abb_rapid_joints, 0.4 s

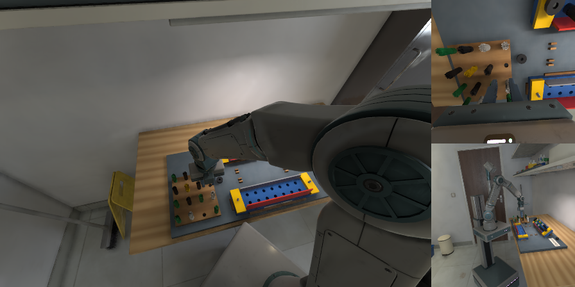R joints -56 19 22 120 -10 44 30, 174 399 110, 0 -1 -100, 81 -59 0, 25. Torso joints 485. Base. Head 40 50. Camera -18 200 671, 49 41 -77, 64 -77 0
MoveAbsJ [-55.5,18.8,21.6,119.7,-10.1,43.6,29.8], vmax, fine, tool0;
g_MoveTo 24.8;
Set_torso [484.7];
Set_base [0.0,0.0,0.0];
Set_head [40.0,50.2];

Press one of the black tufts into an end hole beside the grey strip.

MoveAbsJ [-59.4,23.3,21.5,113.2,-11.7,45.8,33.9], vmax, fine, tool0;
